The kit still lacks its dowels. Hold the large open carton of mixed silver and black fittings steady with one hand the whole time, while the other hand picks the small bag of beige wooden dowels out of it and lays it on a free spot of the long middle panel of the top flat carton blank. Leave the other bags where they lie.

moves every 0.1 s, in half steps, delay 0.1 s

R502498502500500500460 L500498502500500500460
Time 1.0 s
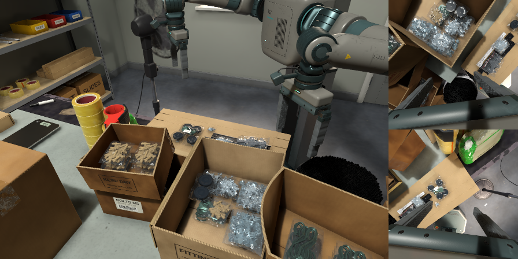C536 R479614507500600500465500594128e478548593 L566622396500600500465500594128e649571401

R503498496498498502460 L496494501500502500460
R506500483495496505460 L487490496500506500473
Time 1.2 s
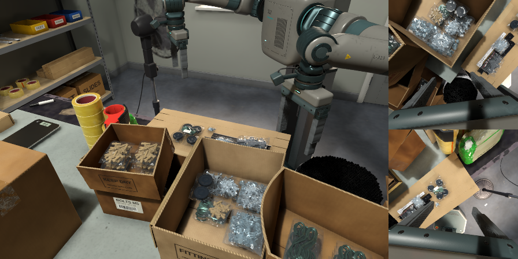C536 R479614507500600500465500594089e479548593 L566622396500600500465500594088e649571401

R513502460489490511460 L474484489500512500500
R518504437482484516466 L461482481500518500500
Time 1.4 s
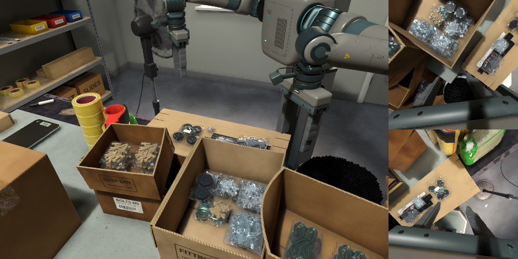C536 R479614505498600498463501593050e479548592 L564621396500600500467500594080e647570401

R525504414479480521500 L448480474500524500500
R528504402475476525500 L437480468498528500500
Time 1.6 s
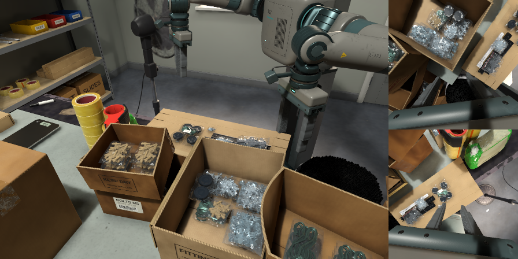C536 R481615498492599492458504591046e479548589 L560620393500600501473500596080e643568400

R530504393471474528500 L429482465498532500500
R532502389469472528500 L422484462498534502500
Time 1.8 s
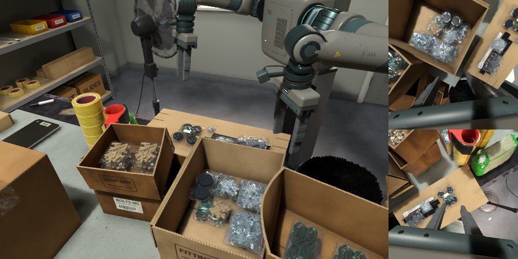C536 R484615490486598484451507587046e481548585 L554619390501600500482500598080e638565399

R532502389469472528500 L420488460498536502500
R532500389469474528500 L418492458498536502500e413464499
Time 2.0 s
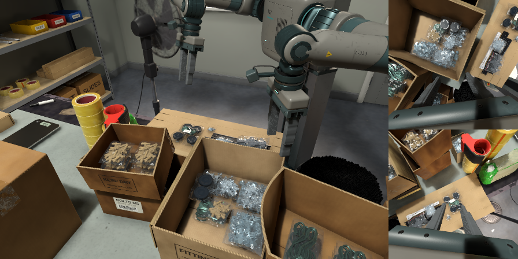C536 R486616480480595475444510582046e482549581 L548618387500600501492499600080e631563399

R534500389469474528500 L418494456498536500500e407468502
R536500388469474528500 L418496456498536500500e404472504
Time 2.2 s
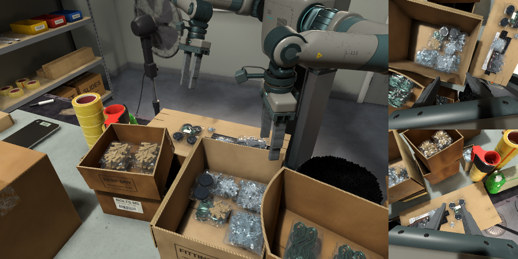C536 R489616471475590465437512577046e483550577 L541617383500600501502499600080e624560399

R536500388471472528500 L416496458498536500500e404478508
R536500388471472528500 L416500458498536502500
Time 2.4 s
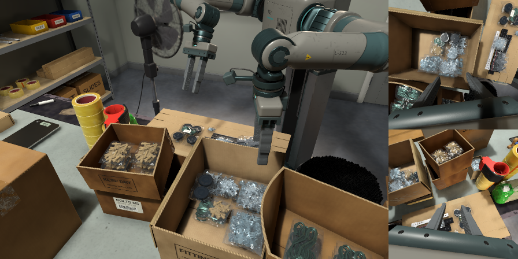C536 R491616462471585456431513571046e485551572 L534617379501600501512499599080e617558399

R536500388469472528500 L416502458498536502500
R534500389469474528500 L418506458498536502500
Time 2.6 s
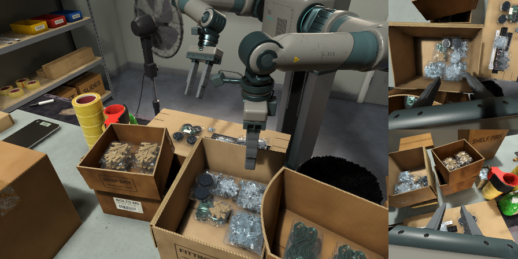C536 R494617452468579447424512564046e487553568 L527618375500600501522499597080e609557400

R530502387470474530500 L422516460498538502500
R523504386470474530500 L429534463498538500500
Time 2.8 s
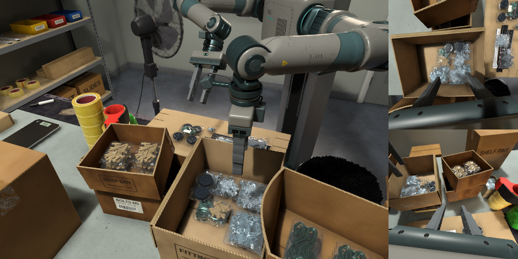C536 R497617443467572439419511557046e489556563 L521619372500600501533499595080e601556401

R514508387470474530500 L440552470498534500500
R504512389469472528500 L451564476498528500500
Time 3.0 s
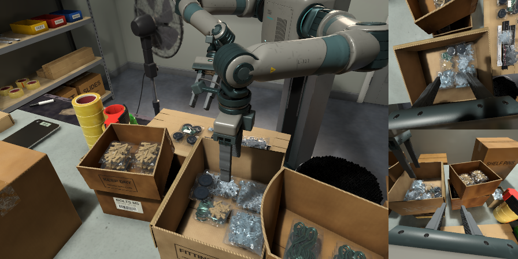C536 R498618433466563431414509550046e491561559 L515622369500600501542499591080e593558403

R494516392471474528500 L461568483498522502500e439530514
R487520399473476526500 L472568487498516502500
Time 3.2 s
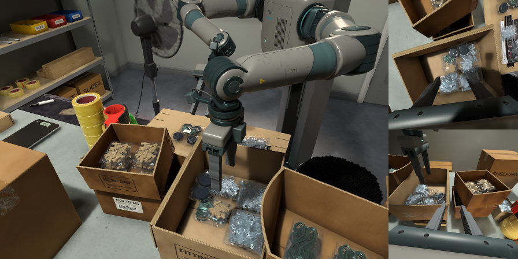C536 R498619424467555423410506543046e493566555 L511628367501600501549499587080e588561404

R483518414477480521500 L483560492498512502500
R481518434484486516500 L492550497
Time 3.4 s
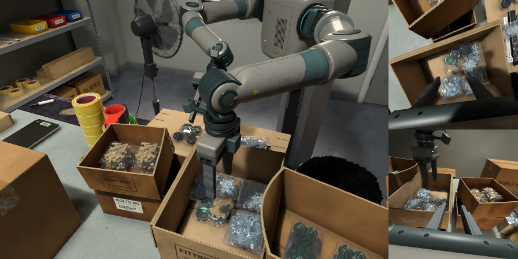C536 R497621416469547418407503537046e494572552 L510634366500600501552499585080e586563404

R484512458489492509500 L496534501
hold
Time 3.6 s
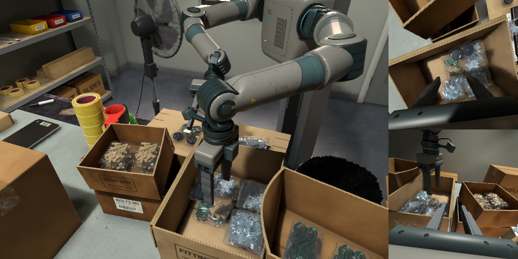C536 R496622411470544415406501534046e496575550 L509638365500600500553500585080e585564404

R495500495
hold
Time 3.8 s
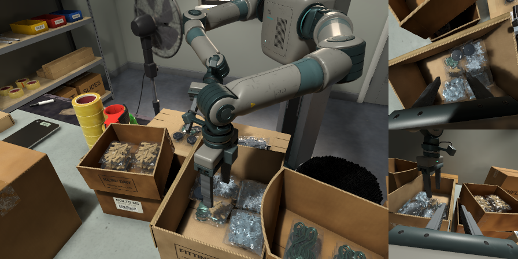C536 R495623410470543415406500533046e496576549 L509639365500600500553500585080e585565404

hold
hold
hold
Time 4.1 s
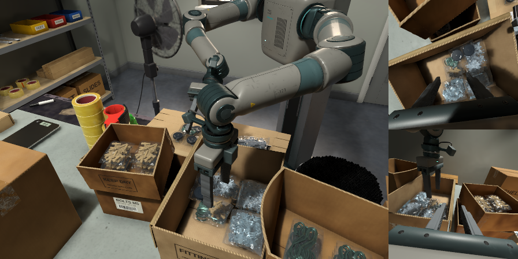C536 R495623410470542415406501533046e496577549 L509639365500600500553500585080e585565404

hold
R501496504 L505496505
R501494506 L505494505
hold
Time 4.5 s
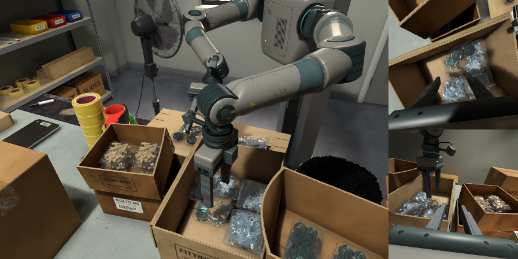C536 R495623410470542415406501533046e496577549 L509639365500600500553500585080e586565404

hold
hold
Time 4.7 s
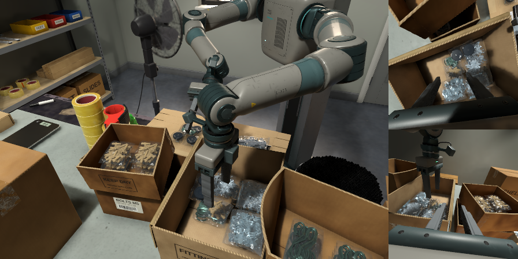C536 R495622410470542415406501533046e496576550 L509638365500600500553500585080e586565404

hold
R499508494500500500497 L502502504
R498520486 L502510504
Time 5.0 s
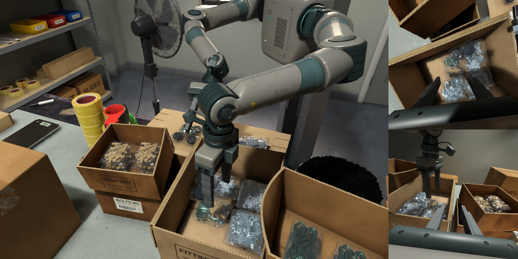C536 R495622410470542415406501533046e496576549 L509638365500600500553500585080e586565404

R497536476500500500497 L502524502
R494544471 L502534500
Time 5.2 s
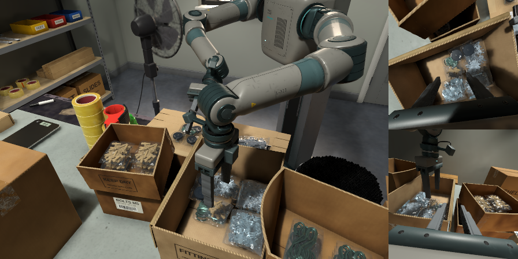C536 R495624409470542415406501533039e498578548 L509639366500600500553500585080e586566404

R492544473500500502497 L502542498
R495536478 L502546498
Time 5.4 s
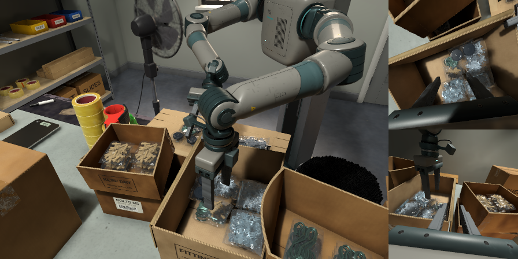C536 R494628406470543415406500533036e500581545 L509643365500600500553500585080e586567404

R498522488500500500497 L504544499
L502538502
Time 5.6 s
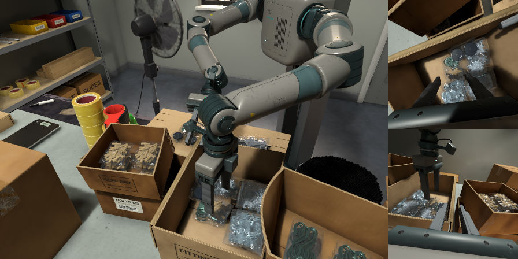C536 R494631404470543415406500533033e502583544 L509647365500600500553500585080e585569404

R500500500498500500497 L502530502
L502522504
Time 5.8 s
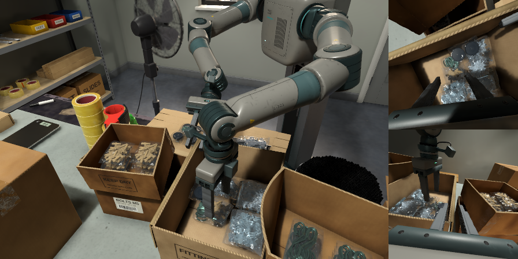C536 R494632403470543415406500533030e502584544 L509650365500600500553500585080e585571404

R501498504500500500497 L502518502e485508506
L502518504
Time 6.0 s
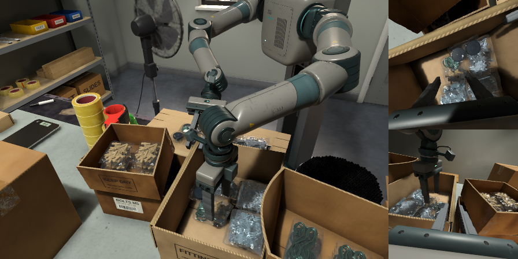C536 R493632403470542414406500533027e502584544 L509652365500600500553500585080e585572404

R502496504500500500497 L502516502
L502516504
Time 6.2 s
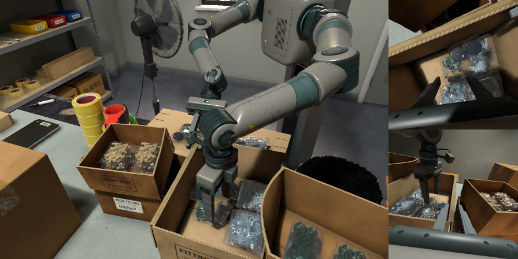C536 R493632403470542415406500533024e502584544 L509654365500600500553500585080e584572404

R502496502500500500497 L502516504
L502516504
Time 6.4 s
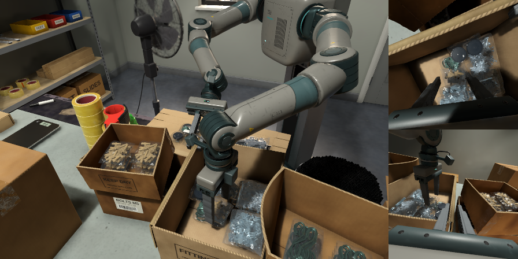C536 R494632403470542414406500533021e502584544 L509655364500600500553500585080e584573404

R501498504500500500497
hold
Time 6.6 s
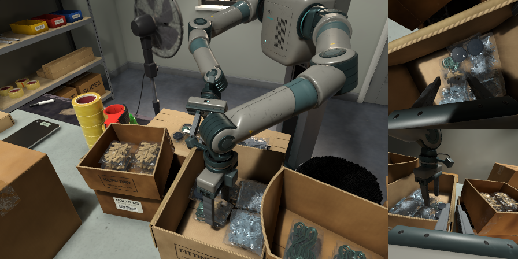C536 R494632403470542415406500533018e502584543 L509657365500600500553500585080e584573404

R501498504500500500497
hold
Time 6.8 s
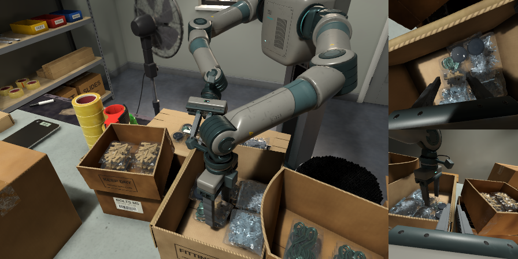C536 R494632403470542414406500533015e502584543 L509657364500600500553500585080e584573404

R499498504500502500497
hold
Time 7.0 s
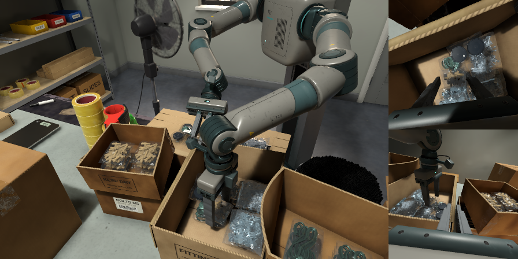C536 R494632403470543414406500533014e502584543 L510657364500600500553500585080e584573404

R499498504500500500497
hold
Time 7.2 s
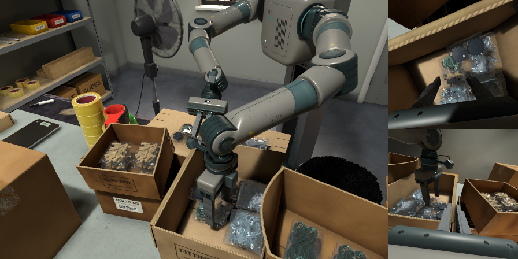C536 R494632403470543415406501533014e502584543 L509657365500600500553500585080e584573405

hold
L501498504
hold
R499498504500500502497
L501496504
hold
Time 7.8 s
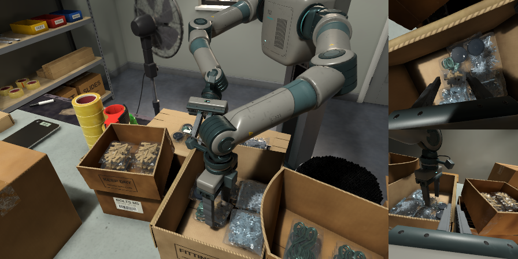C536 R494632403470543415406500533014e502584543 L509658365500600500553500585080e584573405

hold
L502496504500500500460
L502496502500500500460
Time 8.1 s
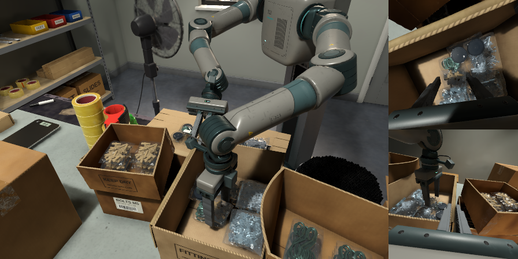C536 R494632403470543415406500533014e502584543 L509657365500600500553500585080e584573405

L502496502500500500460
L502498502500500500490
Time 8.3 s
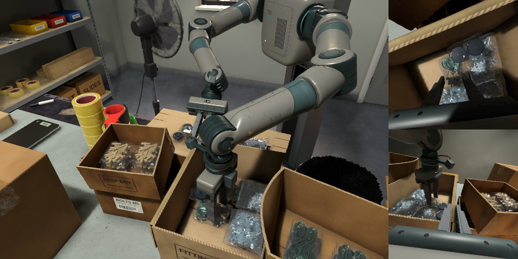C536 R494632403470543415406500533014e502584543 L509657365500600500553500585030e584573405

L501498504500500500490
L501498504500500500490
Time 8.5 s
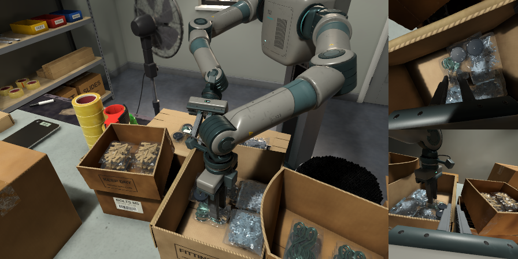C536 R494632403470543415406500533014e502584543 L509657365500600500553500585031e584573405

L501498504500500500490
L502498504498500500490
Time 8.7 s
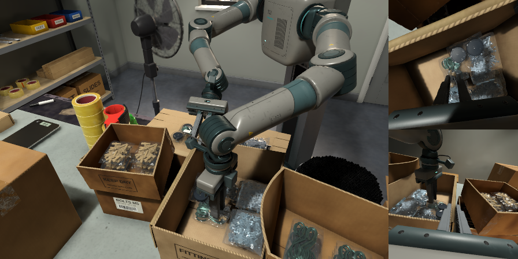C536 R494632403470543415406500533014e502584543 L509657365500600501553500585021e584574405

L502498504498500500490
L502496502500500500497
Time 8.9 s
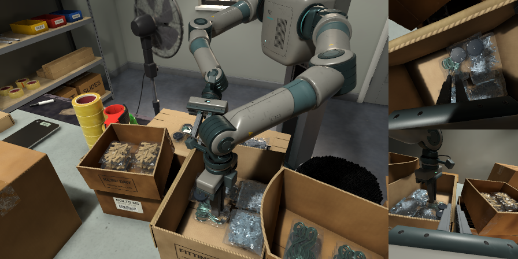C536 R494632403470543415406500533014e502584543 L509657365500600500553500585012e584573405

hold
L501498504500500500497
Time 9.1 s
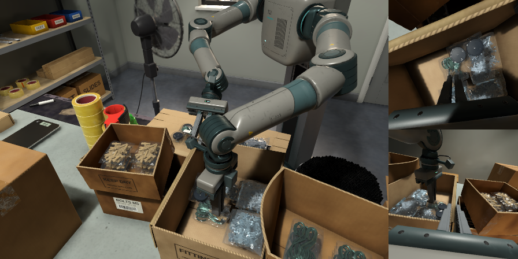C536 R494632403470543415406500533014e502584543 L509657365500600500553500585008e584573405

L501498504
L502498504500500500506
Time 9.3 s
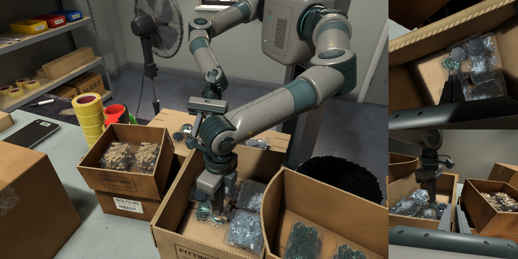C536 R494632403470543415406500533014e502584543 L509657365500600500553500585003e584573405

hold
L502498504500500500497
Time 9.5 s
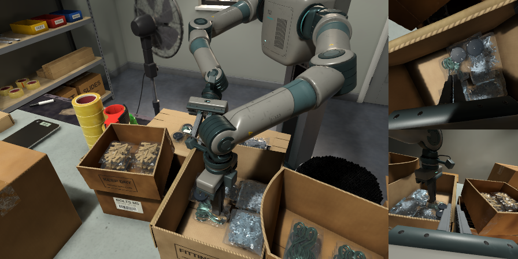C536 R494632403470543415406500533014e502584543 L509657365500600500553500585008e584573405

hold
hold
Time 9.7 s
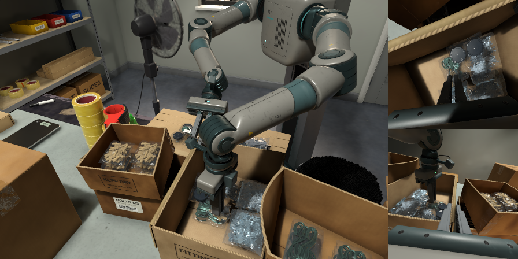C536 R494632403470543415406500533014e502584543 L509657365500600500553500585002e584574405

L500496502500500500506
hold
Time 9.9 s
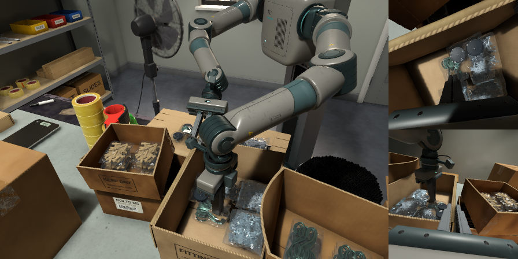C536 R494632403470543415406500533014e502584543 L509657365500600500553500585002e584573405

hold
L502498504
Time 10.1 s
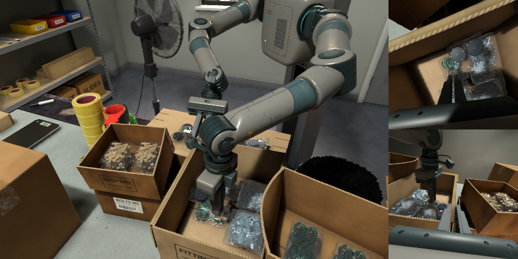C536 R494632403470543415406500533014e502584543 L509657365500600501553500585007e583574405

hold
hold
